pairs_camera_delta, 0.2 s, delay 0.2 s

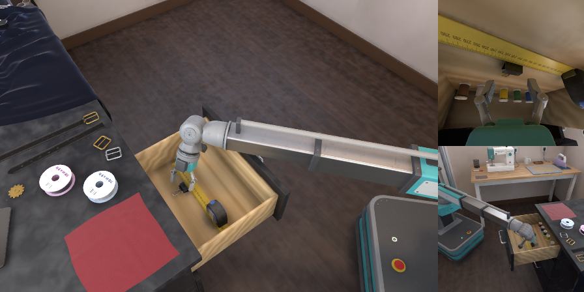R -117 120 992, -23 86 46, 88 38 -27, 54. Camera 905, -2 -59 -81

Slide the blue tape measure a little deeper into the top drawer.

position x=+10 y=+6 z=-4 rotation rx=-0.3 ry=-9.5 rz=-14.8
